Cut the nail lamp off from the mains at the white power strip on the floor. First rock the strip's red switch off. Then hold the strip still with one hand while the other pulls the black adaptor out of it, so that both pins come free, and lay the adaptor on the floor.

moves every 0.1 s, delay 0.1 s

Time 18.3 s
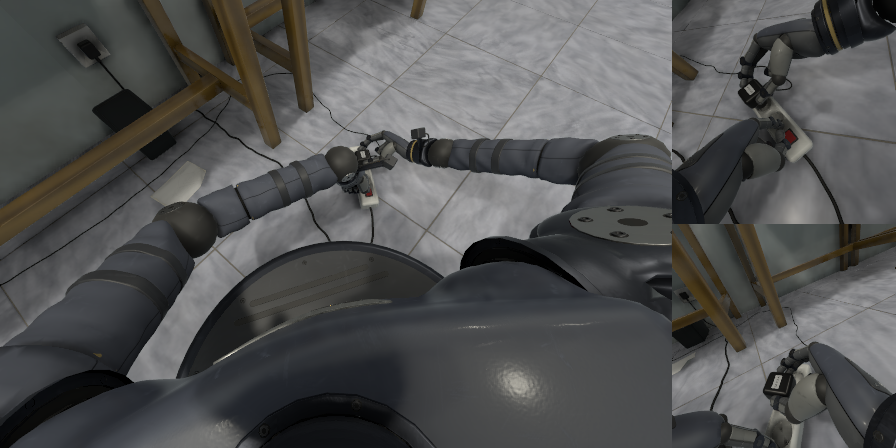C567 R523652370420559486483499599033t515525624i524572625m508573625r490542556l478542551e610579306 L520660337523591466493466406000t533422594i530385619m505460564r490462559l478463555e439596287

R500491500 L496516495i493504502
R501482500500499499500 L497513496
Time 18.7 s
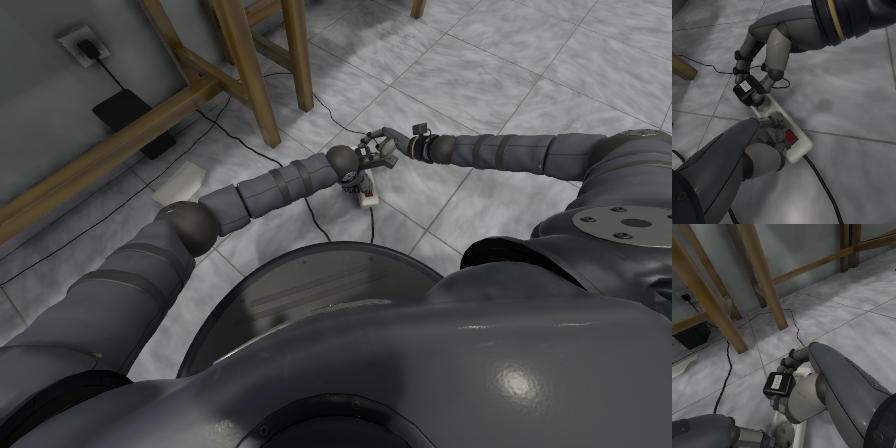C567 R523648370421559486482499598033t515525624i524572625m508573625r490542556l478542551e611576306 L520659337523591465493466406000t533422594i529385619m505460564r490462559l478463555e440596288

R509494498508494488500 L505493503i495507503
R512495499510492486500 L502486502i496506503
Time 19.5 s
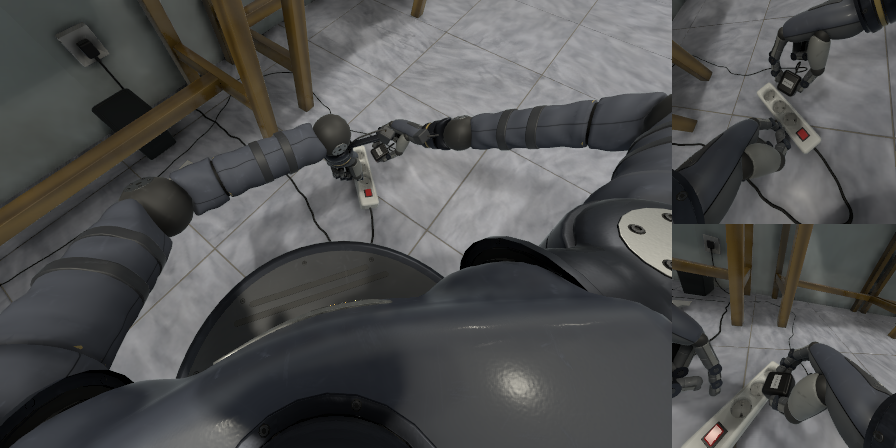C567 R537646368462593498453483587033t517525624i525572625m511572625r490543556l478542551e615557308 L511640336520589459495459409000t533422594i528391622m505460564r490462559l478463555e428584293

R517512496515488478500 L490483498
R515513496515488478500t509554467m494469486 L497495499
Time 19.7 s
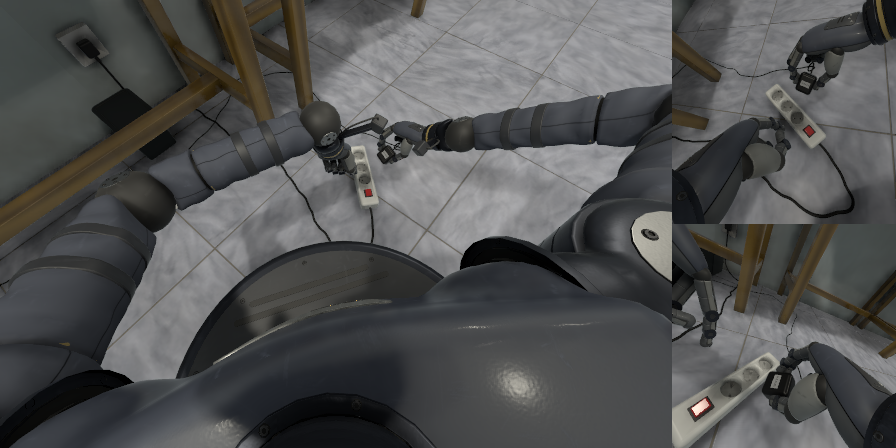C567 R542648368479597507443482580033t517525624i525572625m511572625r490543556l478542551e615555309 L508634335520589459495459409000t533422594i529390621m505460564r490462559l478463555e425582293

R514516495515489478500
R512517496515489479500m497471487
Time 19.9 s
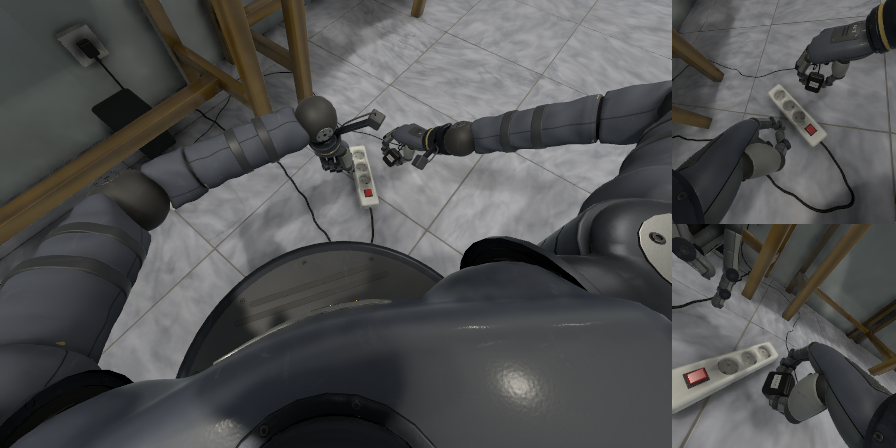C567 R546652367494598517433484572033t519524624i523573625m504571625r490543556l478542551e614554310 L507633335520589459495459409000t533422594i529390621m505460564r490462559l478463555e425582293

R509518496514490481500t504555466i498468488m504479491e496513502
R507519497513491482500e495514503
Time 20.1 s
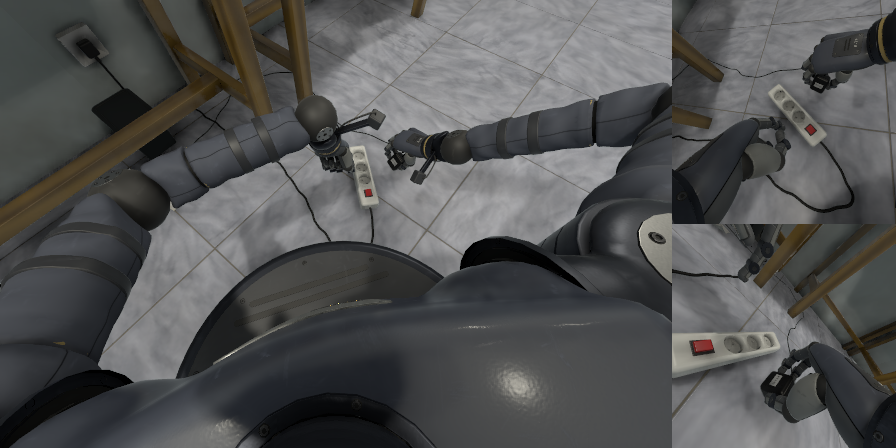C567 R549655367508596528425487565031t527524624i523573625m506568625r490543556l478542551e614557310 L507633335520589459495459409000t533422594i529390621m505460564r490462559l478463555e425582293

R505518498512491483500t496554468i495469489m497477489e493516504
R502516498511492485500e492516504
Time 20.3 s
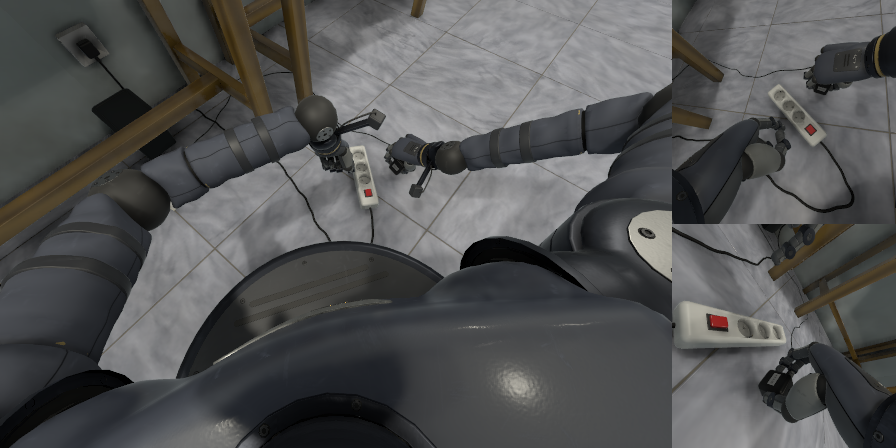C567 R550659366518591538419492558032t526524624i528572625m505569625r490543556l478542551e612560311 L507633335520589459495459409000t533422594i529390621m505460564r490462559l478463555e425582293

R501514498509494487500
R500512499507495490500t499554467i497468488m503478490
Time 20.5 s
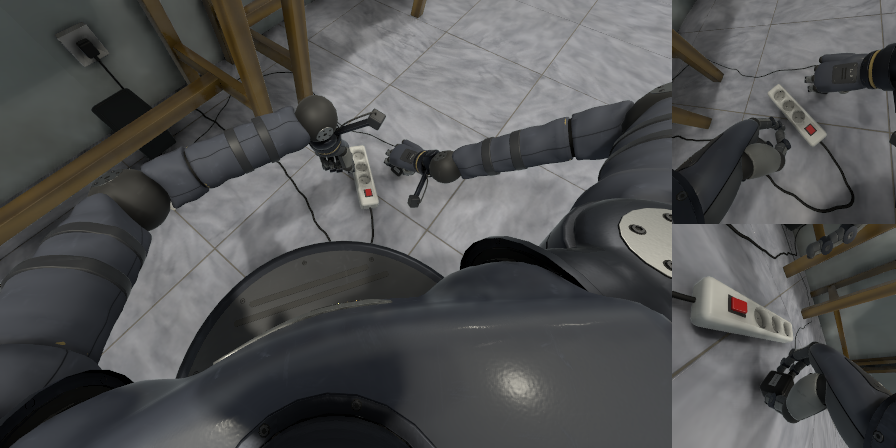C567 R551662366524587544416495554032t524524624i523573625m502569625r490543556l478542551e611562312 L507634335520589459495459409000t533422594i529390621m505460564r490462559l478463555e425582293

R500510499504497495500
R500508499501499498500t497554468
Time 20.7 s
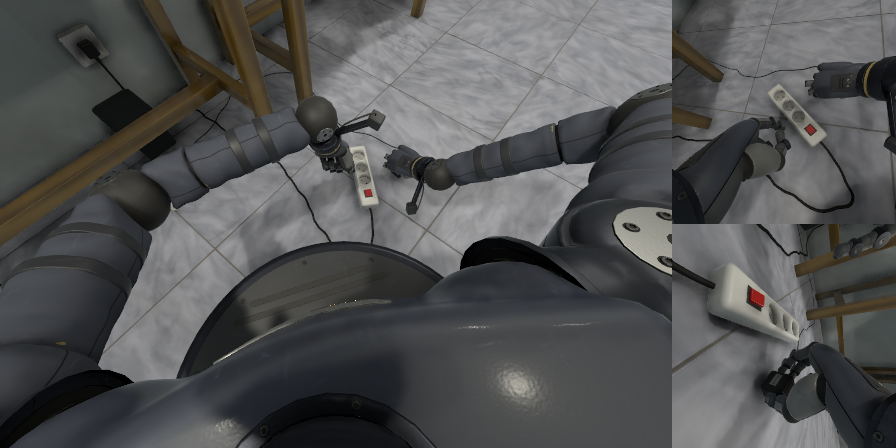C567 R551665366529581551413500550032t524525624i522573625m504569625r490543556l478542551e609565313 L507634335520589459495459409000t533422594i529390621m505460564r490462559l478463555e425582293

R500505500m500475488
hold
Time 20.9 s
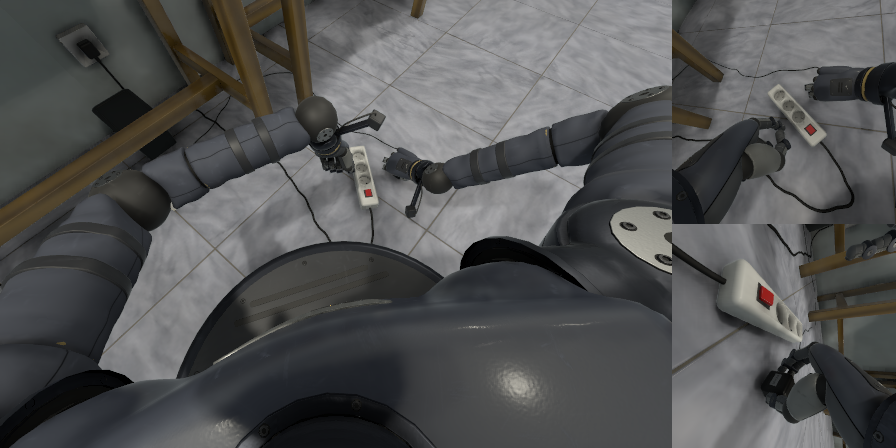C567 R551666366530581551413500550032t521525624i523573626m505571625r490543556l478542551e608566313 L507634335520589459495459409000t533422594i529390621m505460564r490462559l478463555e425582293

R500502500
Rt504552469m502471487
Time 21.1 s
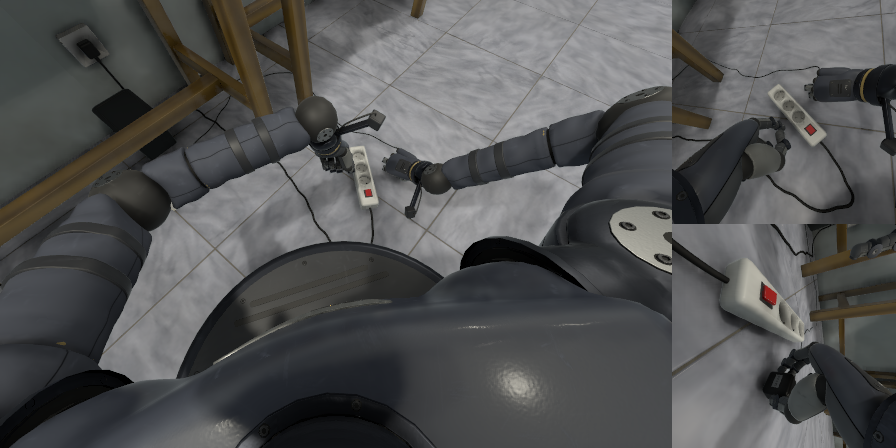C567 R551667366530581551413501550033t516525624i523573626m503573626r490543556l478542551e608566314 L507634335520589459495459409000t533422594i529390621m505460564r490462559l478463555e425582293

hold
hold
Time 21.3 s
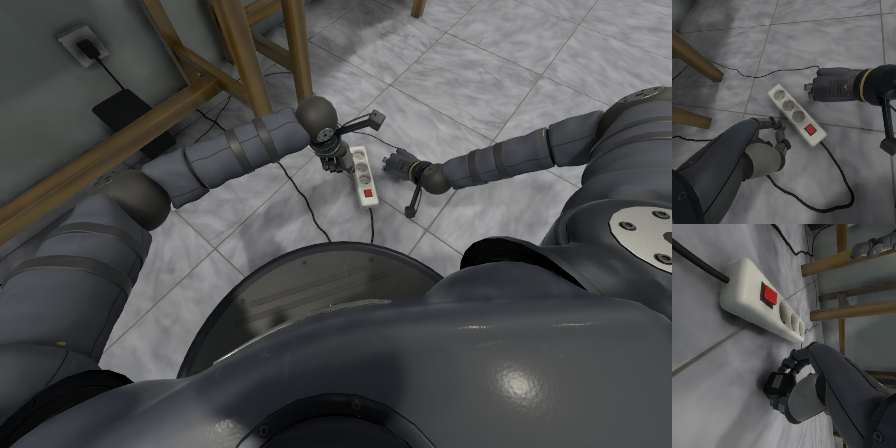C567 R551667366530581551413501550033t515525624i522573626m503573626r490543556l478542551e608566314 L507634335520589459495459409000t533422594i529390621m505460564r490462559l478463555e425582293

Rt501530489i500483496m501485495
Rt501500500i499500500m499500500
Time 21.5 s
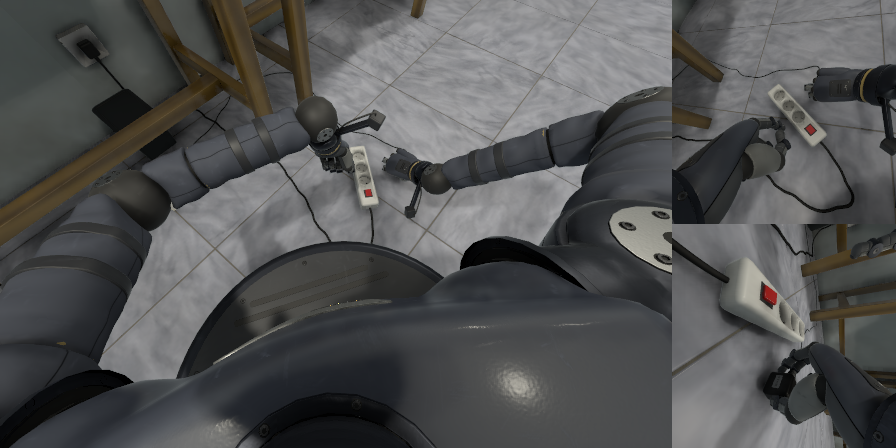C567 R551667366530581551413500550033t515525624i523573626m503573626r490543556l478542551e608566314 L507634335520589459495459409000t533422594i529390621m505460564r490462559l478463555e425582293

Rt500499500i499502500m499501500
Rt500498500i499503500m499503500
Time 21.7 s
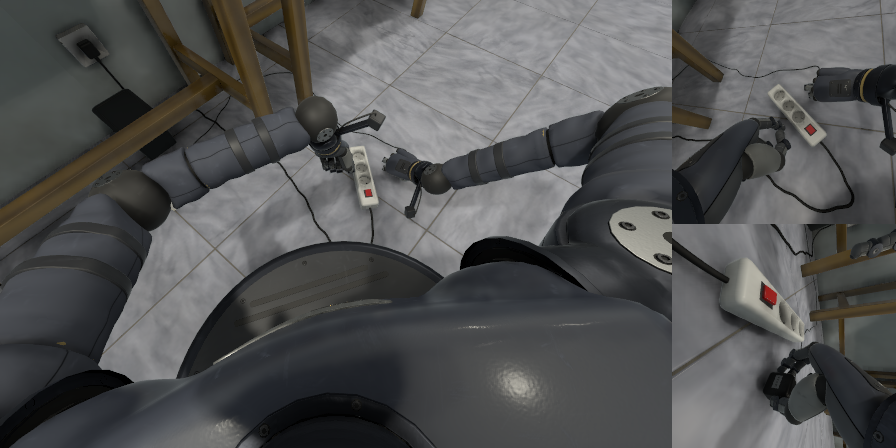C567 R551667366530581551413500550035t515524624i523573626m503573626r490543556l478542551e608566314 L507634335520589459495459409000t533422594i529390621m505460564r490462559l478463555e425582293

Rt500498500i500504500m500503500
Rt500491500i500507500m501507500r500499502l500499501
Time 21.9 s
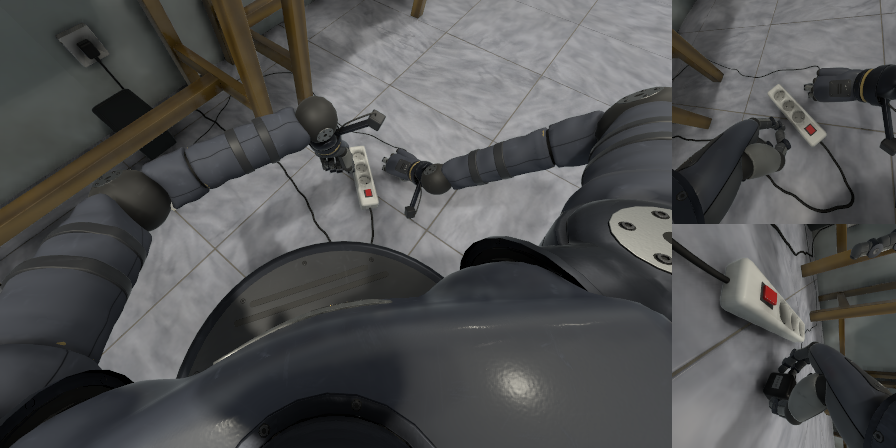C567 R551667366530581551413500550039t515522624i522576626m502575626r490543556l478542551e608566314 L507634335520589459495459409000t533422594i529390621m505460564r490462559l478463555e425582293

R500500500t500483500i501515500m502515500r500499504l500500503
Rt500483500i501515500m503515500l500499504
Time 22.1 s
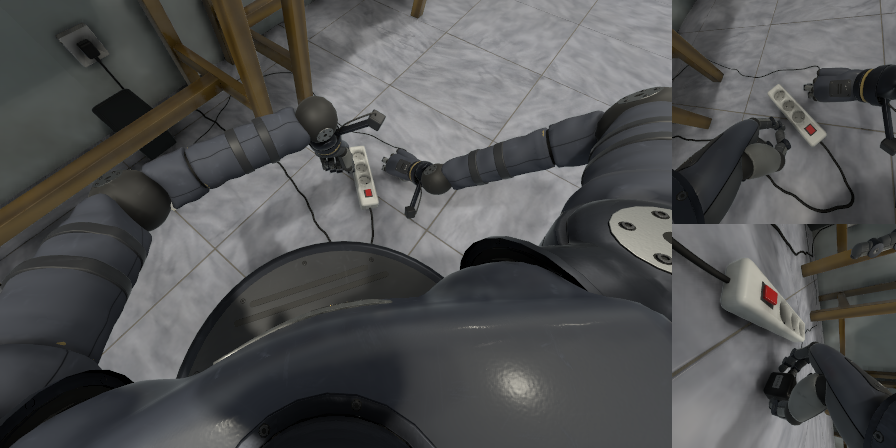C567 R551667366530581551413500550048t515517624i522580626m503579626r490542557l478541552e608566314 L507634335520589459495459409000t533422594i529390621m505460564r490462559l478463555e425582293

Rt500489500i501508500m503508500r500499507l501497504
Rt500496500i501500500r500499505l501498505
